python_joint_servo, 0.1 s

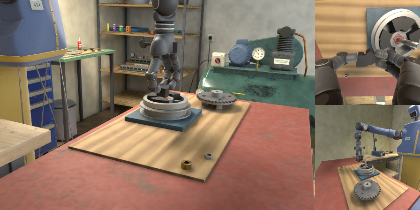R joints 110 44 -119 96 -74 12 64, 810 -342 139, 0 -1 -100, 24 97 -1, 43, tips 0 -36 160, 15 27 160, -15 32 160. Torso joints 717. Camera 1045 -1259 374, -25 92 -29, 96 27 3
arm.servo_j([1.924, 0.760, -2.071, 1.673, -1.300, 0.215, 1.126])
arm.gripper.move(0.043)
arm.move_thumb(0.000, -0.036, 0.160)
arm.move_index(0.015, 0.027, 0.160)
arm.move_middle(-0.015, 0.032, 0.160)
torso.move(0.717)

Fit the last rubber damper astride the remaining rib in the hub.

arm.servo_j([1.932, 0.678, -2.091, 1.659, -1.258, 0.247, 1.333])
arm.gripper.move(0.028)
arm.move_thumb(0.000, -0.032, 0.159)
arm.move_index(0.015, 0.021, 0.158)
arm.move_middle(-0.015, 0.030, 0.159)
